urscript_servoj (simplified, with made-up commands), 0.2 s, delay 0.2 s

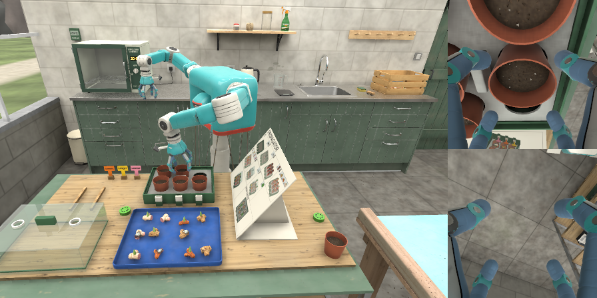R joints 72 101 -62 128 107 -87 -6, 327 -395 246, 0 -1 -100, 64 77 -1, 80, tips 0 -46 123, 46 0 123, 0 47 123, -47 0 123. L joints 80 73 -91 120 -86 77 -8, 349 313 101, -17 7 -98, 35 -93 -13, 80, tips 0 47 123, 46 0 123, 0 -47 123, -46 0 123. Torso joints 538. Base. Camera 648 1293 692, -41 -79 -45, -89 45 2
right: servoj([1.2622, 1.7707, -1.0829, 2.2273, 1.8667, -1.5242, -0.1022])
right: rq_move(94)
right: set_thumb([0.000, -0.046, 0.123])
right: set_index([0.046, 0.000, 0.123])
right: set_middle([0.000, 0.047, 0.123])
right: set_ring([-0.047, 0.000, 0.123])
left: servoj([1.3876, 1.2827, -1.5964, 2.0948, -1.4961, 1.3441, -0.1471])
left: rq_move(94)
left: set_thumb([0.000, 0.047, 0.123])
left: set_index([0.046, 0.000, 0.123])
left: set_middle([0.000, -0.047, 0.123])
left: set_ring([-0.046, 0.000, 0.123])
set_torso([0.538])
set_base([0.000, 0.000, 0.0000])

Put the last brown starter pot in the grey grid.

right: servoj([1.2620, 1.7690, -1.0834, 2.2251, 1.8660, -1.5246, -0.1029])
right: set_thumb([0.000, -0.047, 0.123])
right: set_index([0.047, 0.000, 0.123])
right: set_middle([0.000, 0.046, 0.123])
right: set_ring([-0.046, 0.000, 0.123])
left: servoj([1.3911, 1.6382, -1.5242, 2.2713, -1.4823, 1.2905, -0.3072])
left: rq_move(89)
left: set_thumb([0.000, 0.048, 0.123])
left: set_index([0.047, 0.000, 0.123])
left: set_middle([0.000, -0.048, 0.123])
left: set_ring([-0.048, 0.000, 0.123])
set_base([0.000, 0.000, 0.0001])
